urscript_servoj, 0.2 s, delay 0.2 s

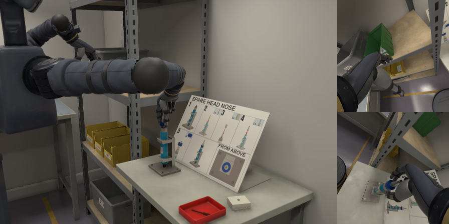R joints 108 75 -112 112 112 -51 -34, 469 -274 204, 0 0 -100, 47 88 0, 41, tips 15 18 125, 23 75 125, 6 75 126, -10 41 66, -22 40 59. L joints 115 45 -74 134 89 -101 88, 385 126 389, 0 0 -100, -100 0 0, 96, tips 15 12 123, 21 -106 124, 4 -106 125, -13 -107 122, -28 -104 102. Torso joints 670. Base. Camera -326 -1102 532, 68 69 -25, 71 -71 -1
servoj([1.8780, 1.3021, -1.9622, 1.9508, 1.9544, -0.8886, -0.5974]) # right
rq_move(145) # right
set_thumb([0.015, 0.018, 0.125]) # right
set_index([0.023, 0.075, 0.125]) # right
set_middle([0.006, 0.075, 0.126]) # right
set_ring([-0.010, 0.041, 0.066]) # right
set_little([-0.022, 0.040, 0.059]) # right
servoj([2.0061, 0.7849, -1.2989, 2.3448, 1.5500, -1.7617, 1.5390]) # left
rq_move(0) # left
set_thumb([0.015, 0.012, 0.123]) # left
set_index([0.021, -0.106, 0.124]) # left
set_middle([0.004, -0.106, 0.125]) # left
set_ring([-0.013, -0.107, 0.122]) # left
set_little([-0.028, -0.104, 0.102]) # left
set_torso([0.670])
set_base([0.000, 0.000, 0.0000])

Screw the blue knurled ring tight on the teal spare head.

servoj([1.6724, 1.0948, -1.7491, 1.6382, 2.2498, -1.3518, -1.4322]) # right
rq_move(146) # right
set_thumb([0.016, 0.018, 0.125]) # right
set_index([0.023, 0.074, 0.125]) # right
set_middle([0.006, 0.074, 0.126]) # right
servoj([2.0004, 0.7882, -1.3027, 2.3512, 1.5433, -1.7580, 1.5416]) # left
set_torso([0.673])
set_base([0.000, 0.000, 0.0003])
